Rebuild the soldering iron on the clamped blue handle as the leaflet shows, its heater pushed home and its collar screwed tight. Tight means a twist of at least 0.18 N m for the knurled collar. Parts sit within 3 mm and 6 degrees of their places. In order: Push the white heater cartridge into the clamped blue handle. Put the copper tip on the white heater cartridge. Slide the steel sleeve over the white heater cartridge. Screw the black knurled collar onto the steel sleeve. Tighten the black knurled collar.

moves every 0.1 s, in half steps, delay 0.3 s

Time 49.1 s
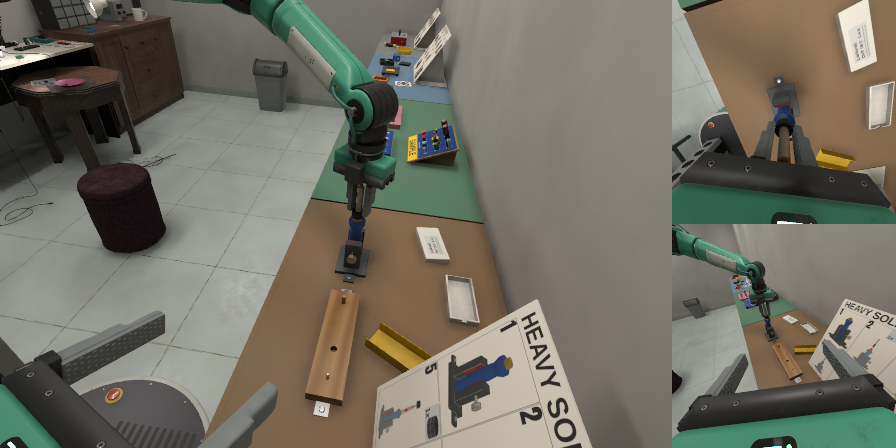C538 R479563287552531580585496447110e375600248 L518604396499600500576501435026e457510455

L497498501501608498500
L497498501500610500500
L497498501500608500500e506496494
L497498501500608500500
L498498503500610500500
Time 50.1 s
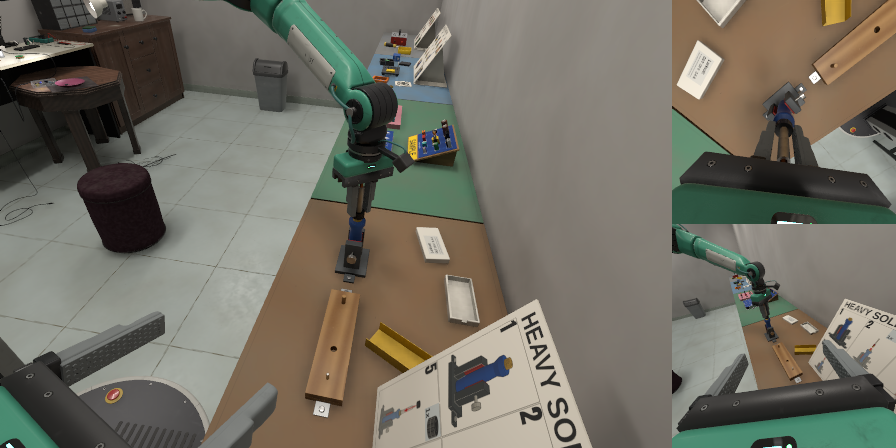C538 R479563287552530580585496447110e374600248 L518605396500600499408500461026e457509455

L501498503500610500500e506496494
L499498502500608500500
L499498502501608498500
L499498502501608498500
L499498502501608498500e506494494
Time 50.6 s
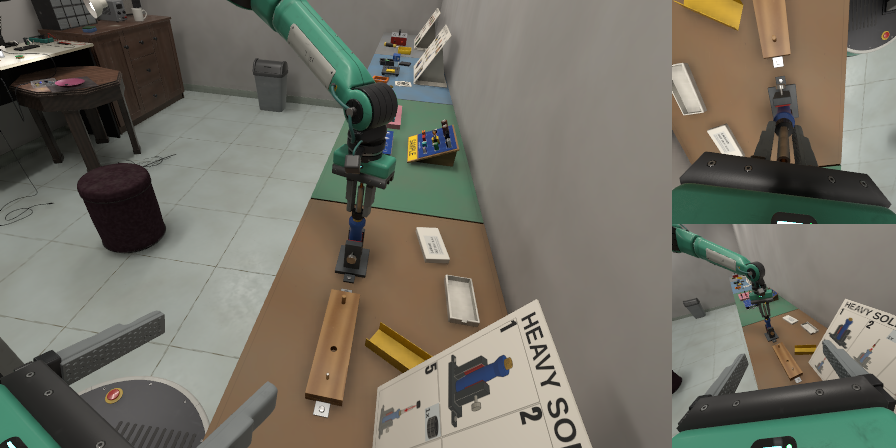C538 R479563287552530580585495447110e375600248 L517605396499600499418500558026e458508455

L499498502500608500500
L499498502500608500500
L499498502501602498500
L499498502501564498500
hold
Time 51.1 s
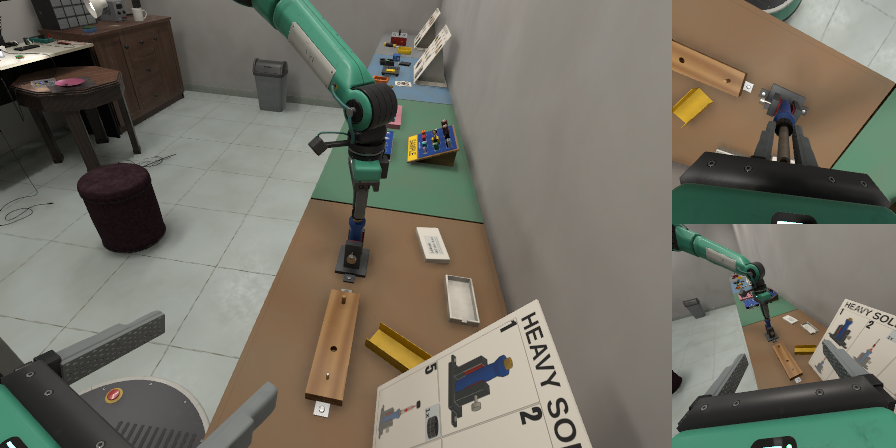C538 R479563287552530580585495447110e374600248 L517605396499600499505501600025e458507454

hold
hold
L499498502500500500510
L499498502500500500507
hold
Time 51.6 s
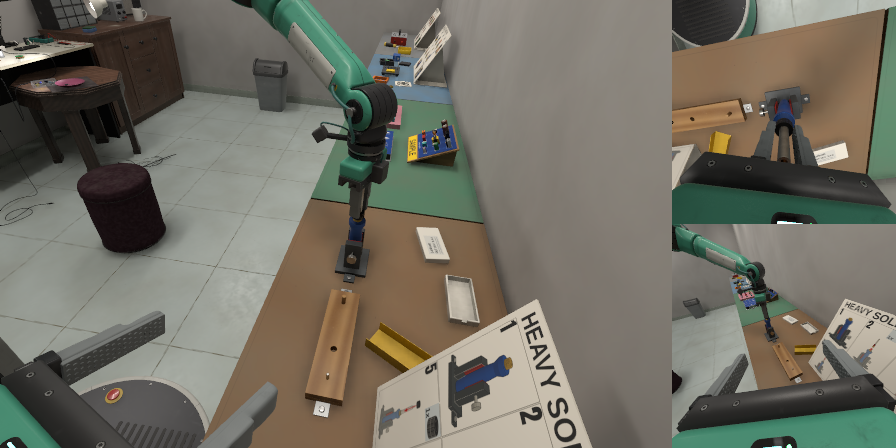C538 R479563287552531580585495447110e374600248 L517605396500600499551501586025e458507455

hold
L498496496503474499500
L498496496503430499500e507500493
L499498497500400500500
L498498499498390499500e501502498
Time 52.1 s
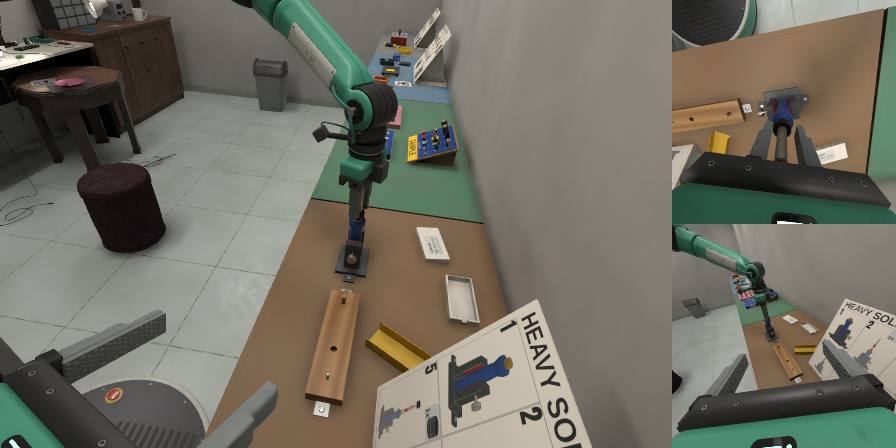C538 R479563287552531580585495447110e375600248 L518605397500600499552501586032e458507455

L497498501500388500500
L497498498500388500500
L497498498500388500500e501504498
L498496499500388500500
L498496499500388500500
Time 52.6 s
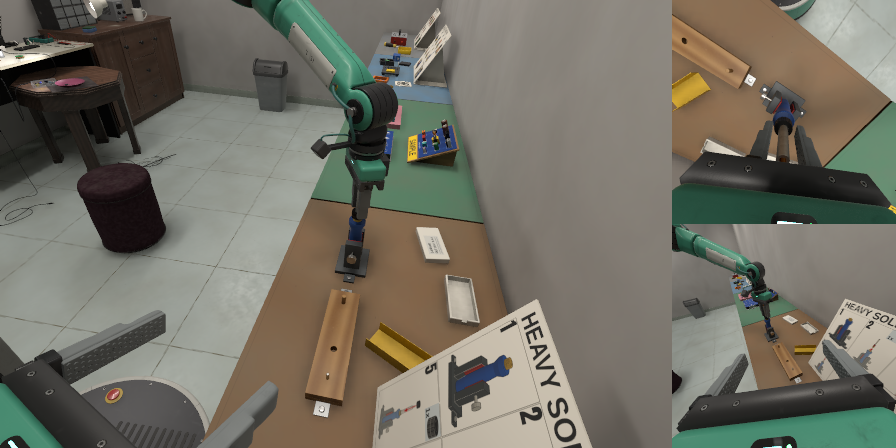C538 R479563287552531580585495447110e374599248 L518605396500600500469500595032e458507455

L497498498500388500500e505500496
L497498498501388498500
L499496497501388498500
L498496499500390500500
L497498501500388500500
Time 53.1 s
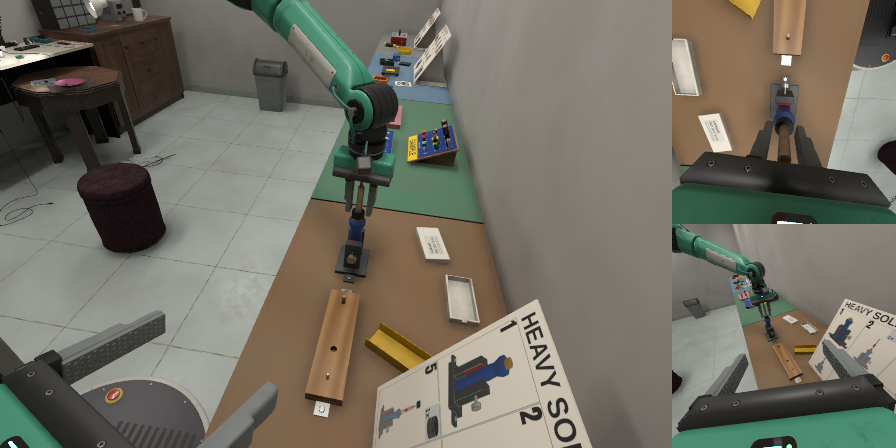C538 R479563287552531580585496447110e374600248 L518605396499600500402499521032e458508455

L496500500500388500500e501502498
L498498499500388500500
L499496497500388500500
L497498498500388500500
L497498498500388500500e501502498
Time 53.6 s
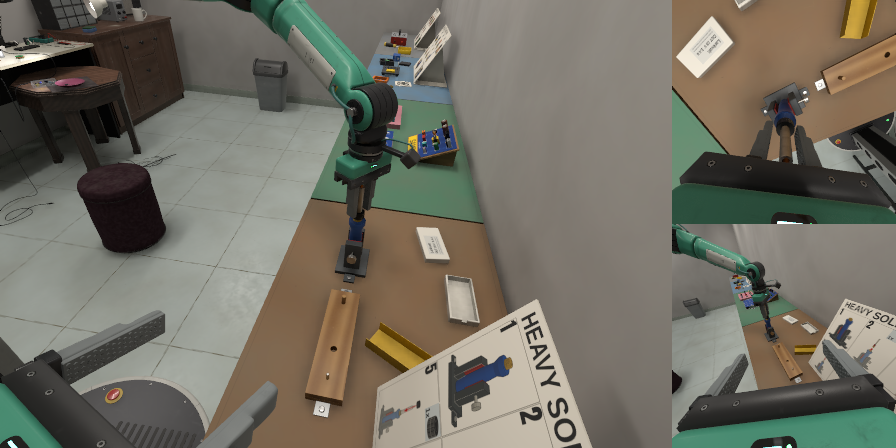C538 R479563287552531580585495447110e375600248 L517605396500600500433499426032e457509455

L498498499503388499500
L498496499503390499500
L497498498500390500500e500500500
L498496499500388500500
L498496499500388500500
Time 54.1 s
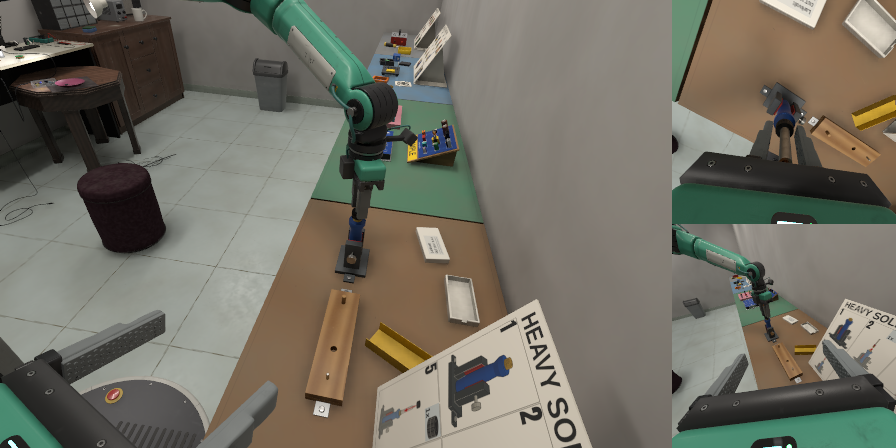C538 R479563287552531580585495447110e374599248 L518605396500600500531500405032e457510455

L498498499500388500500
L498498499500388500500e501504498
L497498498500400500500
L497498498500418500500
L498498499502446501500
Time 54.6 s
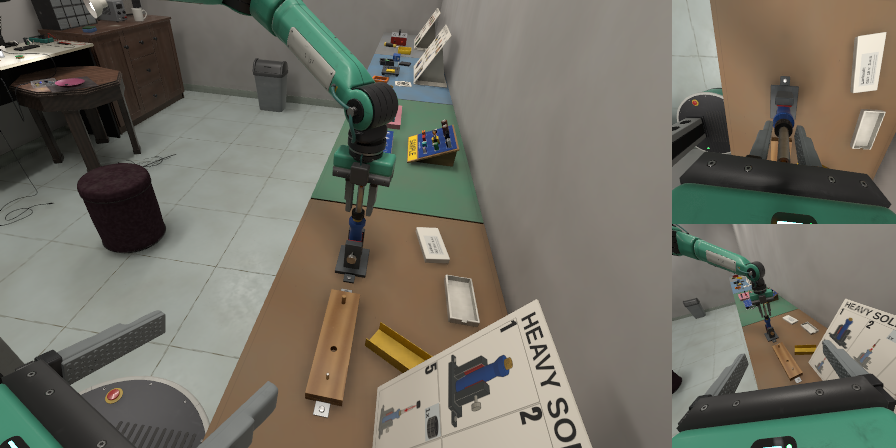C538 R479563287552531580585496447110e374600248 L518605396500600500598500479032e456511456

L498498499
L497498498500496500500
hold
L498496499501500498490
hold
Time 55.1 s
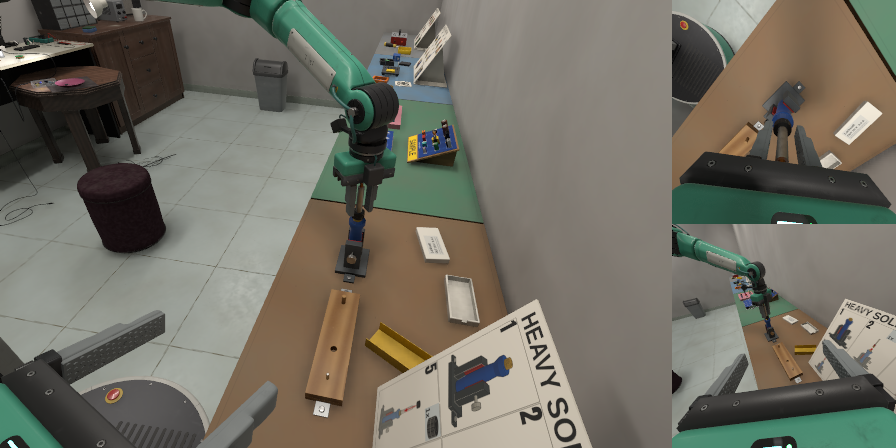C538 R479563287552531580585495447110e374600248 L518605396499600500591501541032e456512456

hold
hold
L500498500500524500496
L500498500500568500500e505494496
L500498500500598500500
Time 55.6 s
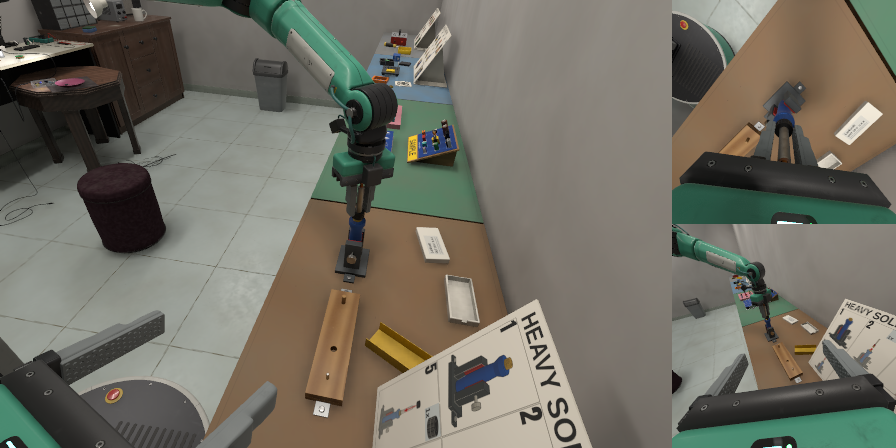C538 R479563287552531580585495447110e374600248 L517605396499600500591500541026e456512456

L500498500500608500500
L500498500500608500500
L498498499500608500500e506496494
L498498499500610500500
L498498499500608500500
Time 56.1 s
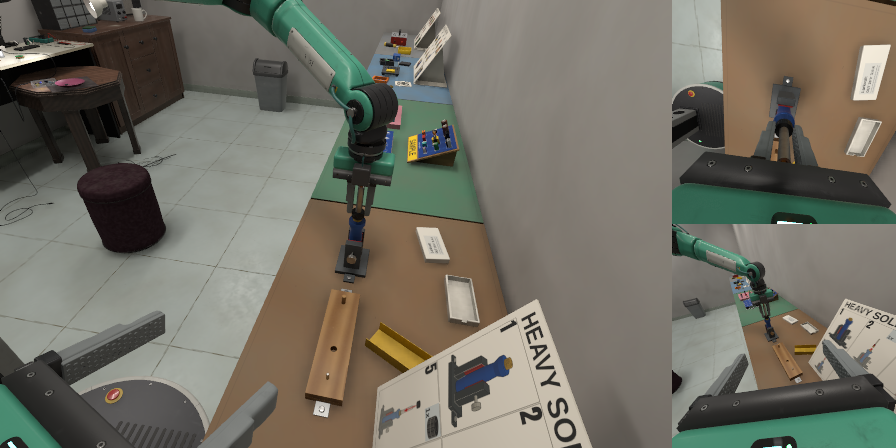C538 R479563287552531580585495447110e375600248 L517605396499600500595501469025e456511456

L498498499498608499500e505494496
L497498501498608499500
L497498501500608500500
L497498501500610500500
L497498501500608500500
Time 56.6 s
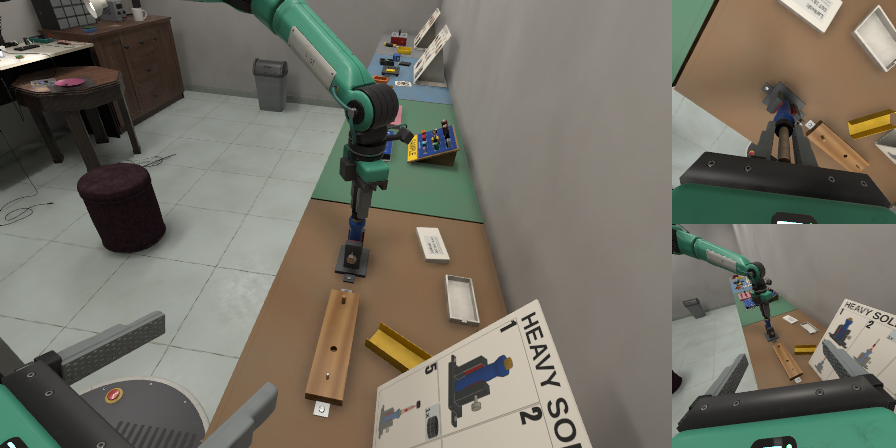C538 R479563287552531580585496447110e374600248 L518605396499600500524500403025e457510455

L497498501500608500500e506496494
L498498503500610500500
L498498503500608500500
L498498503500608500500e505494496
L498498503500608500500
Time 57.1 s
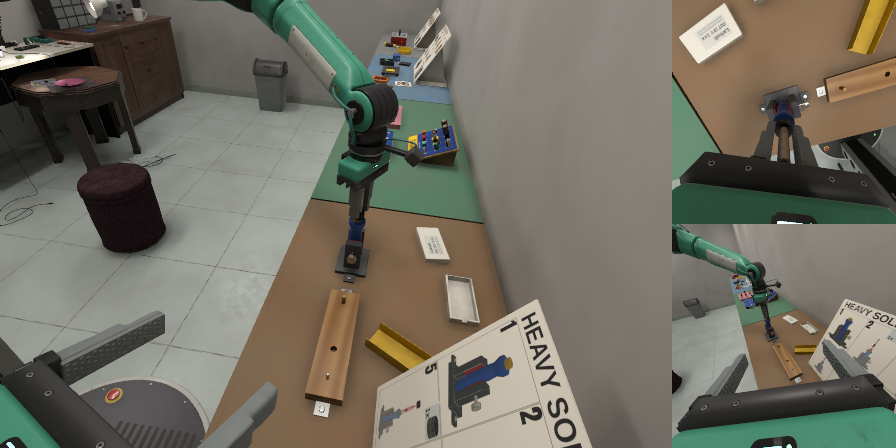C538 R479563287552530580585495447110e374600248 L518605396499600500430500428025e457509455

L498498503501608498500
L500498504501608498500
L501498503500608500500
L501498503500608500500e507496493
L501498503501608498500
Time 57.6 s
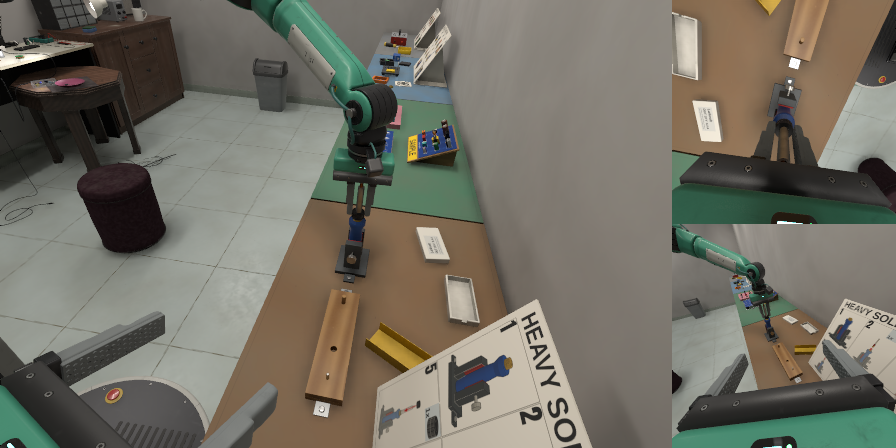C538 R479563287552530580585496447110e375600248 L517605396500600499402500522025e457508455

L501498503501608498500
L501498503501608498500
L501498503501608498500e506496494
L502498501501608498500
L502498501501608498500
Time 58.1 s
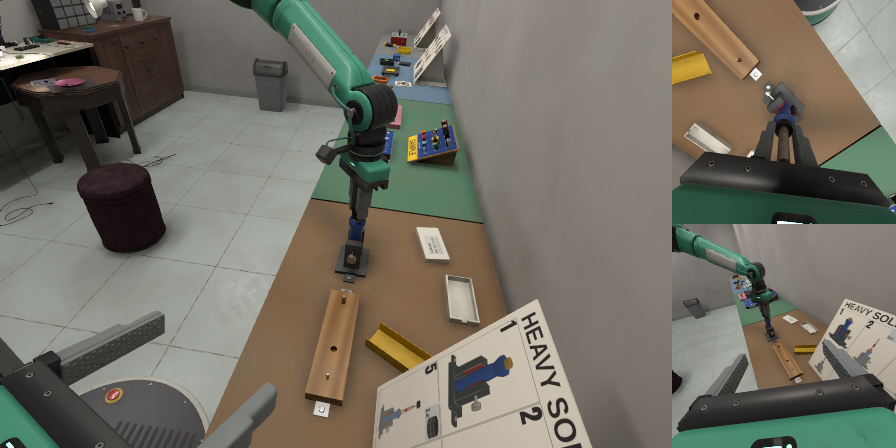C538 R479563287552530580585495447110e374599248 L517605396499600499466500594025e458508455

L502498501501584498500
L502498501501542498500
hold
hold
L502498501500498500510
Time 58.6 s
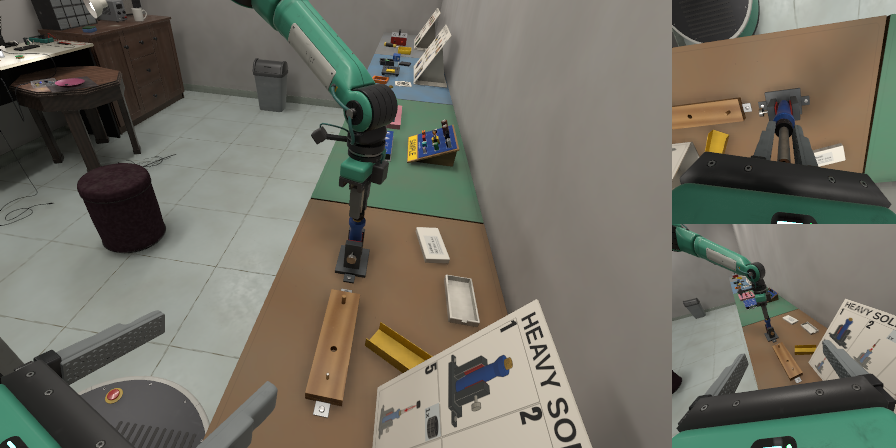C538 R479563287552531580585495447110e374599248 L517605396499600500551500586025e458507454

L502498501500498500507
L498498499
hold
L497496498501492498500
L497496498501454498500e505494496
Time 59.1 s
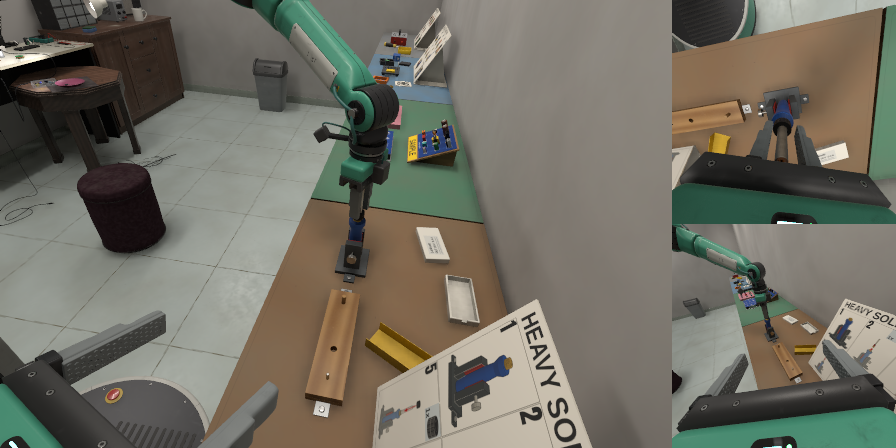C538 R479563287552531580585496447110e374599248 L518605396499600500552501585032e458507454

L498496499500412500500
L499496497500392500500
L498498499500388500500
L497498498500388500500
L497498498501388498500e501500498
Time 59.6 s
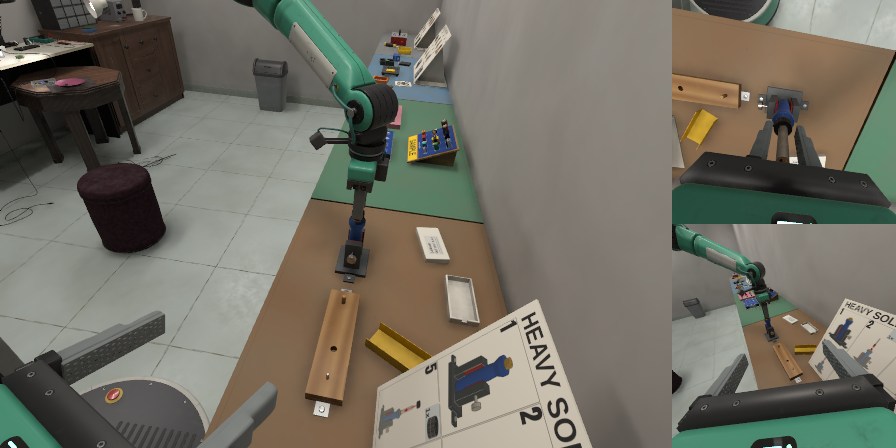C538 R479563287552531580585495447110e375600248 L518605396499600500511500599032e458507454

L498498499501388498500
L498496499500390500500
L498498499500388500500e501502498
L497498498500388500500
L497498498501388498500
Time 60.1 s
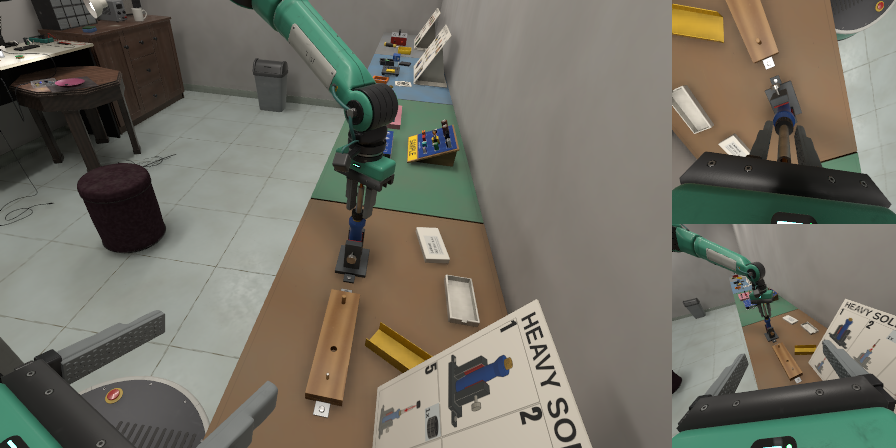C538 R479563287552531580585495447110e375600248 L518605396500600500419499559032e458508454

L498498499501388498500
L498496499500388500500e500498500
L498496499500388500500
L498496496500390500500
L497498498501388498500
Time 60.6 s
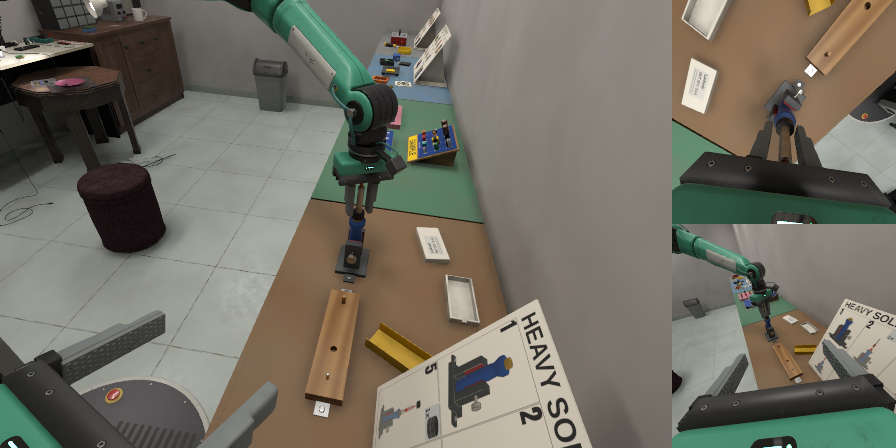C538 R479563287552531580585496447110e374599248 L518605396500600500409500460032e457509455

L498498499501388498500e501502498
L497498501500388500500
L498496499500388500500
L497498498500388500500
L497498498500388500500e505498496
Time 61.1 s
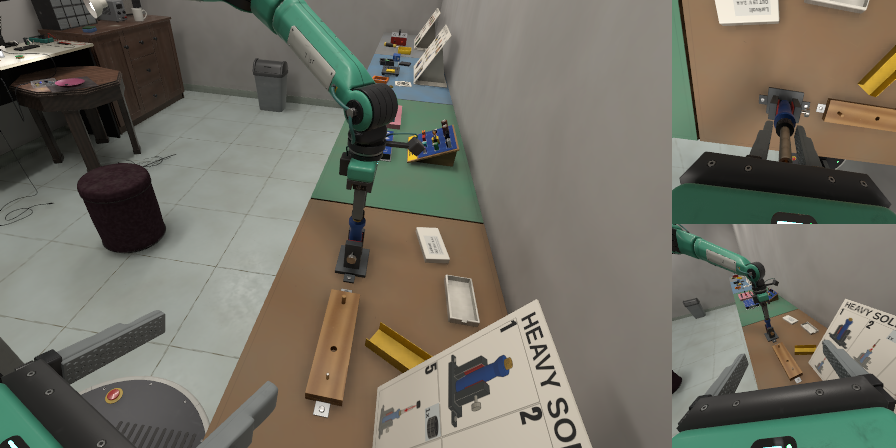C538 R479563287552531580585495447110e374600248 L518605396500600500489500401032e457509455

L498498499500388500500
L499496497500388500500
L496496500502388501500
L497496501502388501500
L498498499501392498500
